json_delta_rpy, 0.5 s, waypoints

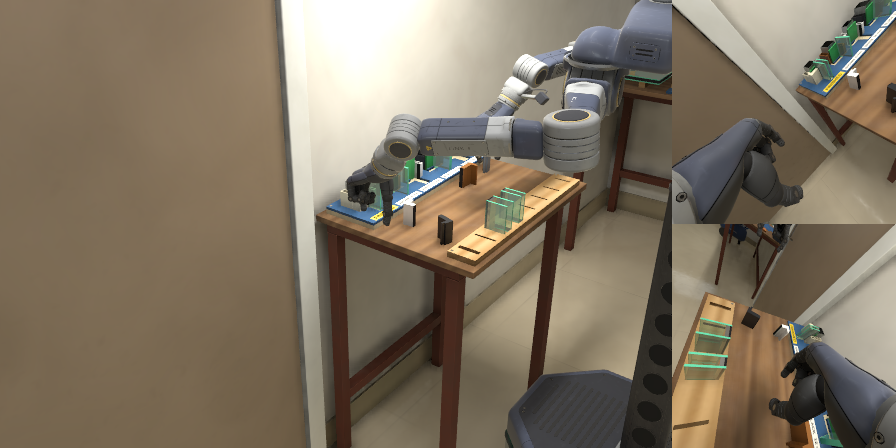R 394 54 144, 0 0 -100, 50 87 0, 21, tips 15 21 125, 15 72 126, 6 43 74, -10 40 66, -21 39 60. L 390 539 180, 0 0 -100, -96 26 0, 43, tips 15 -7 125, 15 -86 125, 6 -43 74, -10 -40 66, -21 -39 59. Base. Camera -464 1627 880, 59 -66 -46, -76 -65 -3

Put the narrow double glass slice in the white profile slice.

{"right": {"position": {"x": -101.2, "y": 54.7, "z": -23.7}, "rotation": {"roll": -3.3, "pitch": -5.4, "yaw": 29.9}, "thumb": {"thumb_x": 0.1, "thumb_y": -0.3, "thumb_z": 0.1}, "index": {"index_x": -0.2, "index_y": 0.3, "index_z": 0.0}, "middle": {"middle_x": -0.1, "middle_y": 0.0, "middle_z": 0.1}, "ring": {"ring_x": -0.2, "ring_y": -0.1, "ring_z": -0.7}, "little": {"little_x": 0.7, "little_y": -0.4, "little_z": -0.5}}, "left": {"thumb": {"thumb_x": 0.0, "thumb_y": -0.1, "thumb_z": 0.0}, "index": {"index_x": -0.7, "index_y": -0.9, "index_z": 0.8}, "middle": {"middle_x": 0.0, "middle_y": 0.0, "middle_z": 0.1}, "ring": {"ring_x": 0.0, "ring_y": 0.0, "ring_z": 0.2}, "little": {"little_x": 0.1, "little_y": -0.4, "little_z": -0.7}}, "base": {"forward": -0.1, "left": 0.1, "turn_left": 0.0}}
